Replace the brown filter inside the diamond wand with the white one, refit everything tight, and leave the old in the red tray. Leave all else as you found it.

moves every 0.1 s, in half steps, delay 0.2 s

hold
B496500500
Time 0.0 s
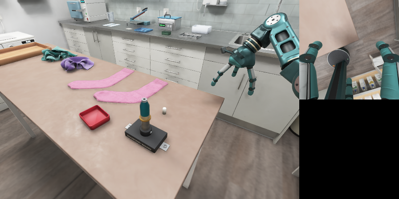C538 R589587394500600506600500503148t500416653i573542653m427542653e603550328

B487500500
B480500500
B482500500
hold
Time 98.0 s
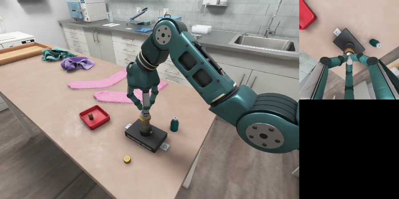C538 R492581345499600501595501468010t500488651i512507651m488507651e553554300

hold
hold
R501510499497496497500t500514492i481489488m519489488
R501502499t500499500i499500500m501500500
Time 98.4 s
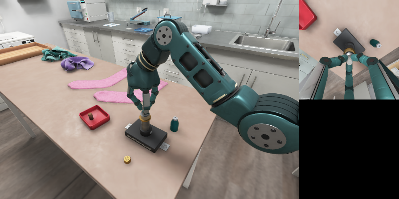C538 R492581345499600501595502468010t500488651i512507651m488507651e553554300

R501500499499496499500i501500500m499500500
Rt500499500i501501500m499501500
R501502499t500499499i501501499m499501499
R500498497t500498499i502501499m498501499
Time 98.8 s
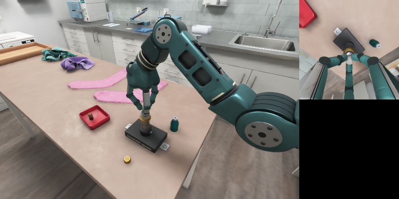C538 R492581345499600500596501470015t500486652i514508652m486508652e553554300

R500476497500498500500t500490500i507504500m492505500
R496454493500496500500t500488501i509505501m493504501
R484454474500488500500t500491501i506504501
R470468450500482500500t500497501m498501501
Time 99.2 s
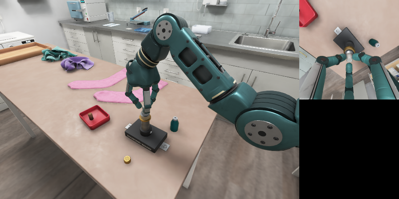C538 R492576344500600500596500472028t500477652i519511652m480511651e552552301

R460496429501480499500
R454524421501480499500
R457554426500480500500
R464574439499482501500
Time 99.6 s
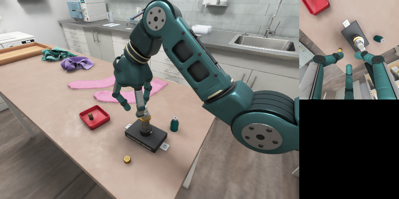C538 R483576328500600501599500488034t500474653i522513652m478513652e547552295

R475588457499484501500
R485596472500484500500
R491592483500486500500
R495580490499488501500
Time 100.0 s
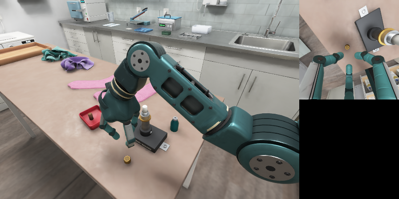C538 R478596320500600500600500500034t500474653i522513652m478513652e548558288

R498560496499492501500
R500540500500496500500
R500520500
R500506500
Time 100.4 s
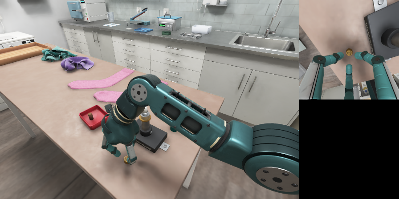C538 R477607319501600500600499506034t500474653i522513652m478513652e550561287

hold
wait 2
R499516501
R499532501
R500534500
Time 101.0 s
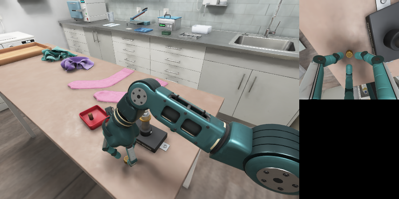C538 R477608319500600500600500506034t500474653i522513652m478513652e551561287

R500526500
R500516500
hold
hold
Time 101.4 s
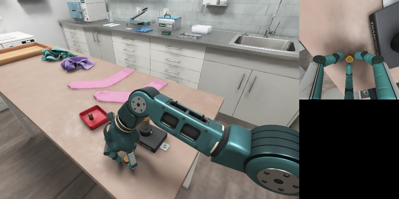C538 R477614319500600500600500506034t500475652i522513652m478513652e551561286

Rt500505500i496498500m504498500
R500502500500500500500
Rt500505500m504498500
Rt500505500i496498500m504498500
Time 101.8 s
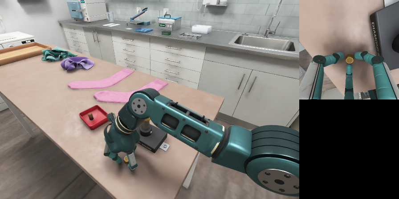C538 R477614319500600500600500506031t500476653i521512652m480512652e551562286

Rt500505500i496498500m504498500
Rt500505500m504498500
Rt500505500i496498500m504498500
Rt500502499i497498499m503498499
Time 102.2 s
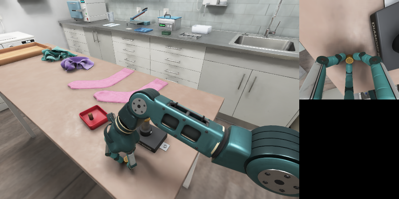C538 R477614319500600500600500506021t500482653i517510652m484509652e551562286

R501504501t500505497i493496496m507496496
Rt500508495i489494493m511494493
R501494501i489494494
R500476500m510494495
R499446501
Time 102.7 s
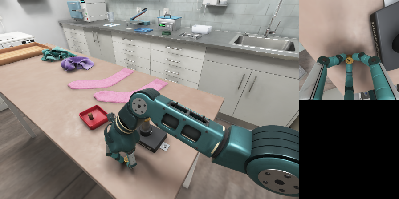C538 R477614319500600500600500506018t500483652i515509652m485509652e551562286

R502420504
R507404510
R512398517
R515398528
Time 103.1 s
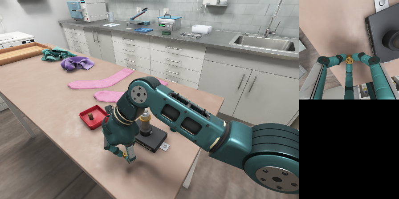C538 R477601320500600500600500506018t500484652i515509652m485509652e550559288

R521404539
R530416553
R539430567
R545452572
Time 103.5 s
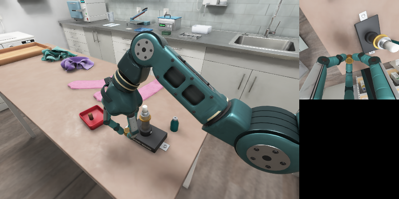C538 R482578328500600500600500505018t500484652i515509652m485509652e547552295

R545476572
R534500557
R519518532
R507522513
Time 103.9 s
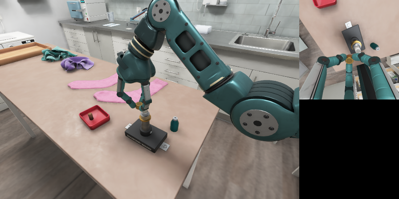C538 R491571343500600500600500506018t500484652i515509652m485509652e550547305

hold
hold
R500500500
hold
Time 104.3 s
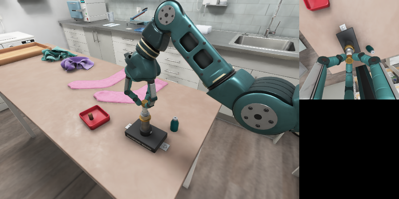C538 R492574345500600500600500506018t500484652i515509652m485509652e552548305

hold
R500506500
R499512499
R499516499
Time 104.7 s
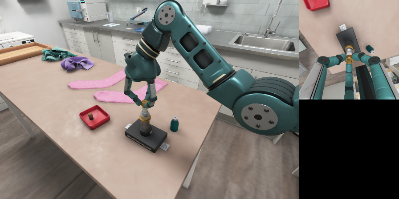C538 R492574345500600500600500506018t500484652i515509652m485509652e552548305

R500514500
R501514501
R501512501
R500508500
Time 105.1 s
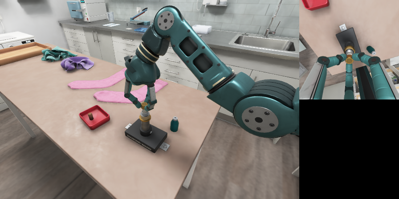C538 R492578345500600500600500506018t500484652i515509652m485509652e552549305

hold
hold
R500500500500502500500t500504499i495497498m505497498
R500500500500504500500t500501500i499500500m501500500
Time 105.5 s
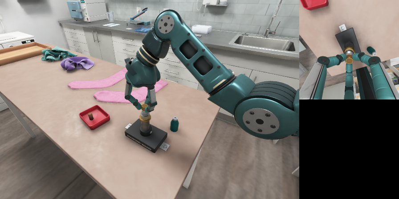C538 R492579345500600500600500505018t500484652i515509652m485509652e553550304

Rt500499500i501500500m499500500
Rt500498500i501501500m499501500
R500500500t500498499i502501499m498501499
R500496500t500497500i502501500m498501500
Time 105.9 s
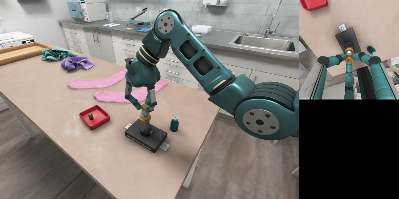C538 R492579345500600500600500504021t500482652i517510652m484510652e553550304

R503476500t500491500i508505500m492504500
R510456504t500490501m492505501
R539456514t500492500
R569472521500498500500
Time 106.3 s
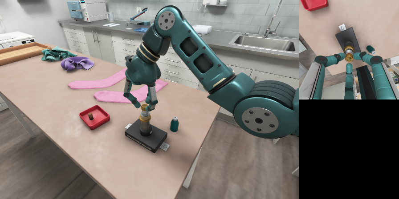C538 R493574345500600500600500504034t500474652i522513652m478513652e552548305

R586500526m498501500
R593526530499498499500
R581554527499498499500
R566574521
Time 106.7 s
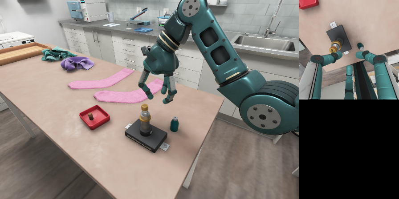C538 R510573351500600500600500505042t500471652i525515652m475515653e561553309

R541582512500498500500
R521578506
R509560503
R503542500
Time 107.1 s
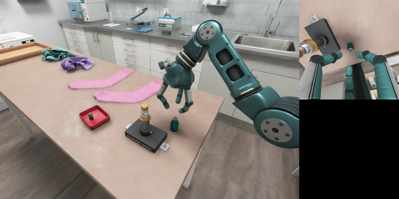C538 R520590354499600500600501506042t500471652i525515652m474515653e570562306

R500522500
hold
hold
hold
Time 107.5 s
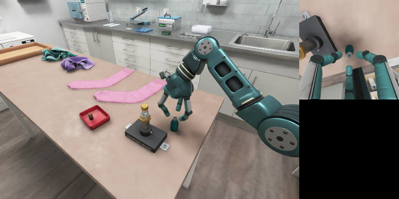C538 R521595354500600500600500506042t500471652i525515652m474515653e572564304

hold
hold
hold
R500498500
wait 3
R501522499
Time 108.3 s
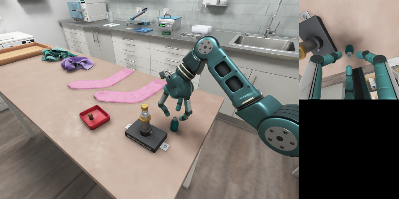C538 R521595354500600500600500506042t500471652i525515652m474515653e572564304

R501544499
R501556499
R500554500500498500500
R500544500
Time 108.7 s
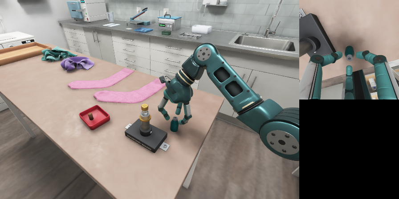C538 R521603354500600500600500506042t500471652i525515652m474515653e573566302

R500528500
R501514499
hold
R500500500
